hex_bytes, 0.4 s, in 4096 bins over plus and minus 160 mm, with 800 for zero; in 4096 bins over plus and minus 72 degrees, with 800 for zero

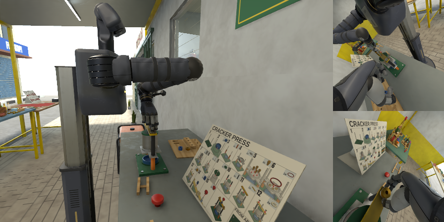R -68 234 821, 0 100 0, 34 0 -94, 28, tips 15 24 124, 24 70 125, 6 65 125, -10 40 66, -21 39 60. L -112 135 1207, 0 100 0, 10 0 99, 20, tips 16 -22 107, 17 -72 108, 6 -43 74, -10 -40 66, -21 -39 60. Base. Camera 466, 0 17 98, 100 -1 0

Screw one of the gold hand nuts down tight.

8057E8803807808D2BE7C8128D37D27F479F7EC7FE7C67E58017FF7E28047FF7E2800800800800800800CB3800800800800800800800800800800800800800800800800800800
